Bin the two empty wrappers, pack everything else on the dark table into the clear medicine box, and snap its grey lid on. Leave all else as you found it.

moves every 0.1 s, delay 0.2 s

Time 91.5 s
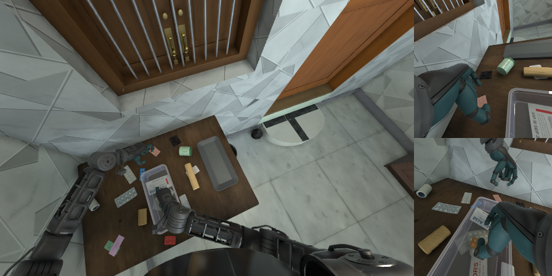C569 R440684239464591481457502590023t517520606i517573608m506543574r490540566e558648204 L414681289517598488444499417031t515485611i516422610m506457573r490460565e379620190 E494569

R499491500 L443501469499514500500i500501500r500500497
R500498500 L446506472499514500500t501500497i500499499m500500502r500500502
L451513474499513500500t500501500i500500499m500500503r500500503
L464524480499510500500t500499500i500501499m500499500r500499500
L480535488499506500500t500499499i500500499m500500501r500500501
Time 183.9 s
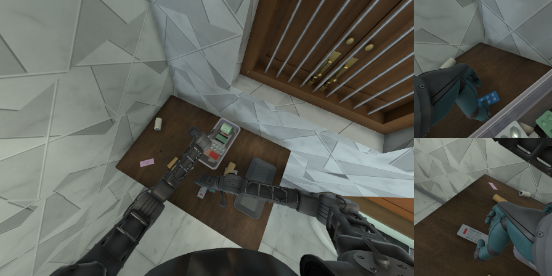C569 R496700254491598480410501543027t516517607i516576607m506543574r490540566e608632234 L486706333516598514570498429023t516480606i517426608m506457574r490460566e445641233 E494569

L499517500t501495500i500505500e496496509
L499511500e497497506
L500506500i501505500
L500505499t500498500i500505500
Lt500498500
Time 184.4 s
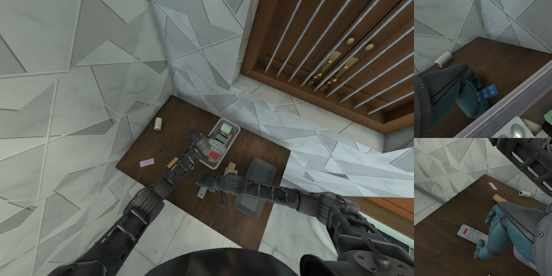C569 R496700254491598480410501543027t516517607i516576607m506543574r490540566e609632233 L486712334516598514570499429017t517476606i517431607m506457574r490460566e444640236 E494569

Li500504501
Lt501497501i501504501
Lt500500501i500500501
Lt500498499i500501499m500500499r500500499
Lm500500497r500500497
L500503498
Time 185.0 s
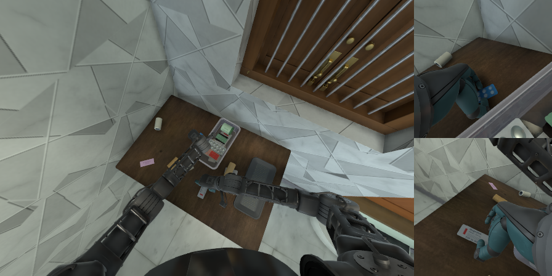C569 R496700254491598480410501543027t516517607i516576607m506543574r490540566e609632234 L486712334517598514570499429014t517475606i518434607m506457574r490460566e444639236 E494569

L500500498m500500497r500500497
L500493498t500499500m500500497r500499498
L500484499m500500497r500499498
L500471500i501503500
L500458501
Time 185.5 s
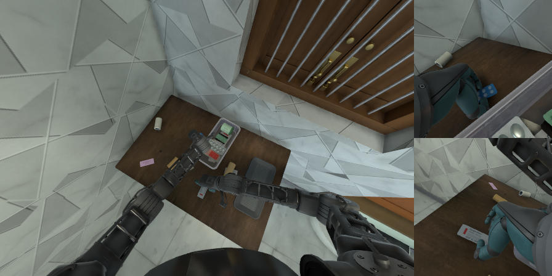C569 R496700254491598480410501543027t516517607i516576607m506543574r490540566e609632234 L486709333517598514570498429014t517474606i517434607m506457569r490459561e443640236 E494569

L500450501e488500499
L500448501e490498502
L505457500500505500500e491498503
L513472499500513500500
L520488497500521500500
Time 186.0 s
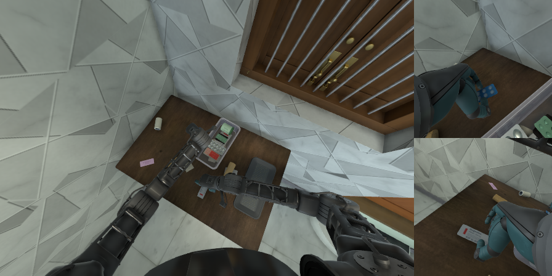C569 R496700254491598480410501543027t516517607i516576607m506543574r490540566e609632234 L486687333517598514569498427013t517474606i518434608m506457568r490459561e439640235 E494569

L526496496500527500500
L529499496500531500500
L531500496500532500500
L531500496500532499500e489493511
L531500496500532499500
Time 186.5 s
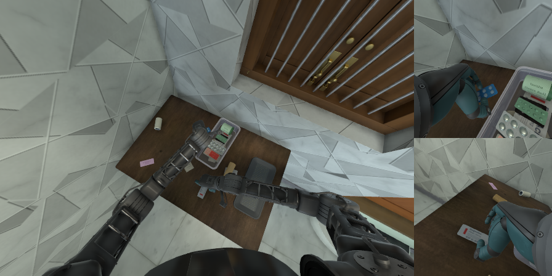C569 R496700254491598480410501543027t516517607i516576607m506543574r490540566e609632234 L499684331521598505529499404013t517474606i518434608m506457568r490459561e434639237 E494569

L530501496500532499500
L531500496499532499500
L531500496499532499500
L531499497500531500500i500504498
L527500497500528500500
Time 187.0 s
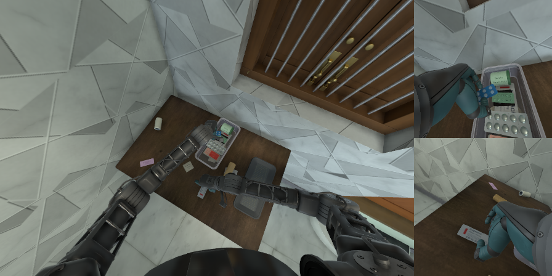C569 R496700254491598480410501543027t516517607i516576607m506543574r490540566e608632234 L515684328521598493475498403013t517474606i518434608m506457568r490459561e432634245 E494569

L521499498500522499500
L513500498500514499500
hold
hold
hold
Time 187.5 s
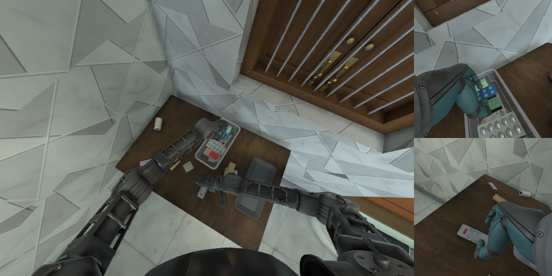C569 R496700254491598480410501543027t516517607i516576607m506543574r490540566e608632234 L524684327518598487445499417014t517474607i517434608m506457568r490459561e436629252 E494569

hold
hold
R497510499 L500508500
R494519498 L500518500
R493524497 L499530499
R496522497500501500500 L499535499
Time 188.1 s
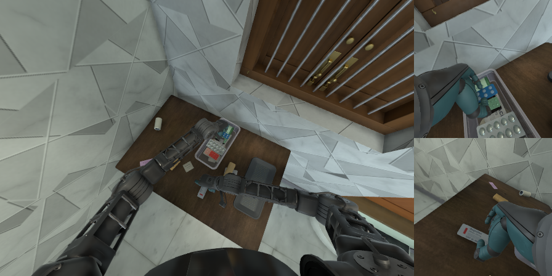C569 R495704254491598480410501543027t516517607i516576607m506543574r490540566e607633233 L524687327518598487445499417014t517474607i517434608m506457568r490459561e436630251 E494569

R499520499 L500534499
R500518500t501506499i501494500 L501528499
R500512501t501505500i500499500 L500521499
R500506500t500503499i500498499m500500498r500500498 L500516500i500502499
R501505500t500503500i500496501m499500500r500499500 L499510500t500499500i500501500
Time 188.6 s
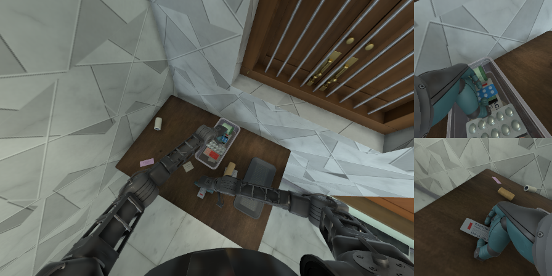C569 R493713253491598480410501544023t517521606i517573607m506543574r490540566e603636232 L524702327518598487445499417014t517474607i517434608m506457568r490459561e442631249 E494569

Ri500496501 L500505500t500501500i500499500
Ri500496501m500500501r500500501 Lt500504500i500497500
Rt500501501i500499501 Lt499506500i499495500
Rt499502500i500499500m501500499r500501499 Lt499503500i499495500m500500503r500500502
Rm500500497r500500497 Lm500500504r500501504
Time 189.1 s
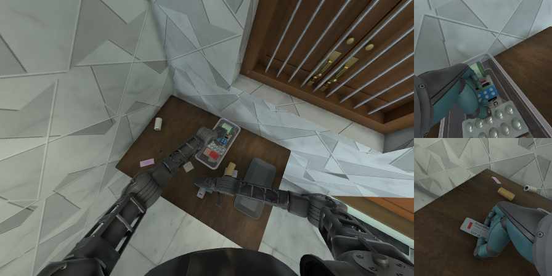C569 R493713254491598480410500544020t517522606i517570607m506543574r490540566e603636232 L524705327518598487445499416019t517478607i517431608m506457568r490459561e443631249 E494569

Rt499502500i500498500 Lm500500504
Rm500500497r500500497 Lm500500503r500500503
Rm500500497
Lr500500501
Rm500500498r500501498 Lm500500501
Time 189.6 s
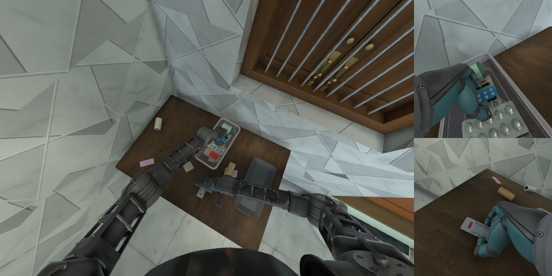C569 R493713254491598480410501544019t517523606i517570607m506543569r490540562e603636232 L524705327518598487445499416021t516479607i517428608m506457574r490460566e443631249 E494569

R502503499 L500495500
R502500499 L500486500e492497504
R502493499 L499473500
R501484499 L499460500
R500471500t500502500i500497500 L490457495500501500500t499509505i499489507
R499457500 L476462489t499514513i498480517
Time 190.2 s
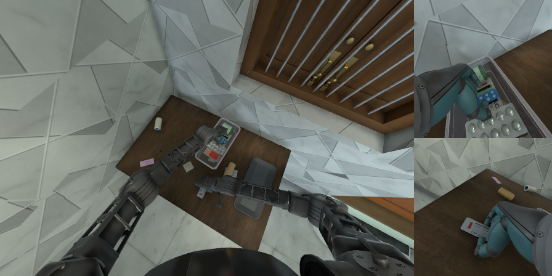C569 R494711253491598480410501544018t517523606i517570607m506543568r490541560e604635232 L524697327518598487445499416021t516479607i517428608m506457574r490460566e438630250 E494569

R500450504500501500500 L460476480500502501500t499522516i499475515
R502451510500502500500 L449489474499503500500t502520511
R504461516500509500500 L444498471500504500500t500513504
R505475520500520500500 L441500471500504500500t499505501i500499500
R506487521499529500500e499507480 L441500470500503500500
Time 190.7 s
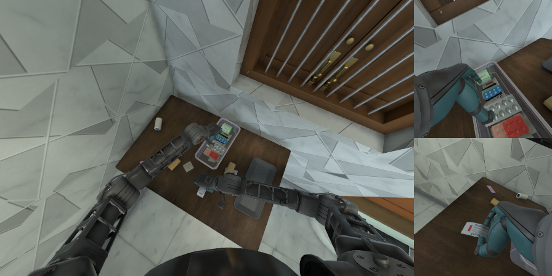C569 R495690256491598481411501546018t517523607i517569608m506543568r490541560e609632234 L507684318517598487442499418060t516504624i515400625m506457574r490460566e415631242 E494569

R508494525500532500500 L441501470499503500500
R509498530501532499500 L442501470500503500500e449480469
R509500531501532499500 L442500471500503500500
R509501532500533500500 L441501470500503500500
R509501532500533500500 L441501471500504500500
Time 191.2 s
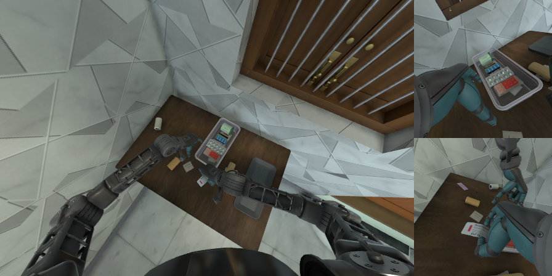C569 R498685269483598487444501583018t517523607i517569608m506543568r490541560e606636223 L478684304516598487438500422063t515507625i515400625m506457574r490460566e389624226 E494569

R509501532501533499500 L447505473
R508500531501533499500 L454513477500502500500
R508500531501533500500e467514492 L469521484500502500500
R509501532501532500500 L485524492
R509501533501532499500 L497519499
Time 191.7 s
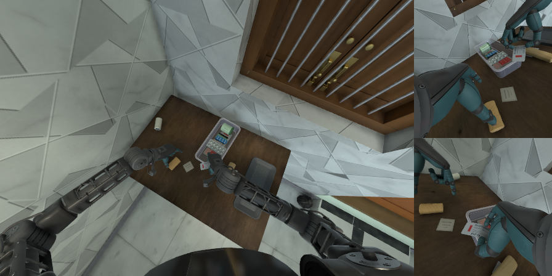C569 R502684285478597498497502600018t517523607i517569608m506543568r490541560e592644216 L452687290515598487434500425063t515507625i515400625m506457574r490460566e374611213 E494569

R508500532500532499500 L501510500
R506500528500529499500e465507510 L500503500
R505500522500522500500e479502518
R504500515501514499500e492500517
Re497499510
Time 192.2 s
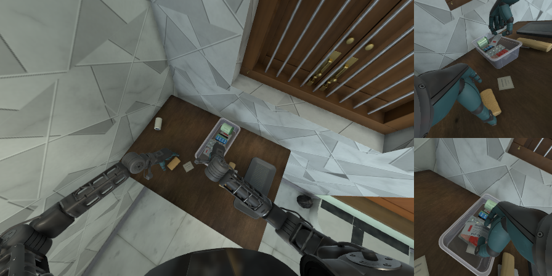C569 R506685301480598509548502588018t517523607i517569608m506543568r490541560e576648219 L449693289515598487434500425063t515507625i515400625m506457574r490460566e375613212 E494569

R500500501
R500500499500500500500
hold
R500501500 L501501501
R498508500 L503508501500498500500
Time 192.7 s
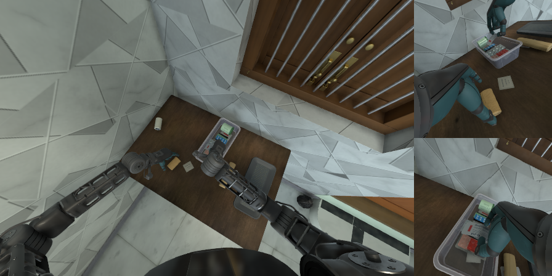C569 R507685304481598511556501583018t517523607i517569608m506543568r490541560e575647221 L450693289515598487434500425063t515507625i515400625m506457574r490460566e374613212 E494569

R497518500 L505516502500496500500
R497530499500499500500e501500502 L504521501
R498538499e507498509 L502521501
R500536500e506498510 L500520500
R500529501e502499505 L501517500t500495500i500507500
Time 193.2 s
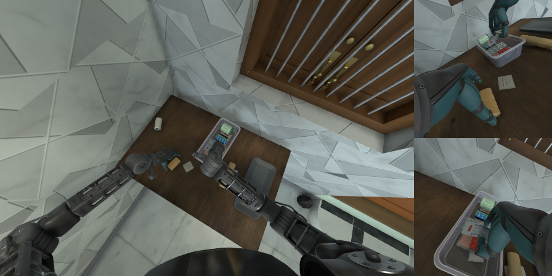C569 R506693303481598511555501584018t517523607i517569608m506543568r490541560e575647222 L451700290516598487436500423063t515507625i515400625m506457574r490460566e378617213 E494569

R500522500 L500512499t500489498i500513495
R500517499i500498499 L500506500t500489496i500512493
R500510500t500501500i500499500 L499503501t500491492i500507493
R499505500t500499500i500501500 Li500505492
Rt500496500i500503500 Lt500495495i500506494
